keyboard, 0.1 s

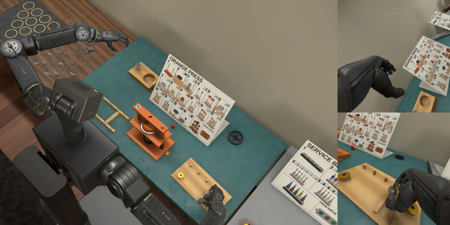R 258 1579 524, -32 88 34, 60 -9 80, 11, tips 15 23 91, 14 55 92, 5 37 55, -8 36 49, -18 34 44. L -168 1246 1112, 42 90 9, -88 43 -19, 48, tips 12 -9 105, 17 -70 106, 3 -70 106, -11 -70 102, -23 -72 92. Base. Camera 1622, 4 85 52, 100 -5 0

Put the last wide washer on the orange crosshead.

R> a3 r7 w2 q1 l1 x11 L> x1
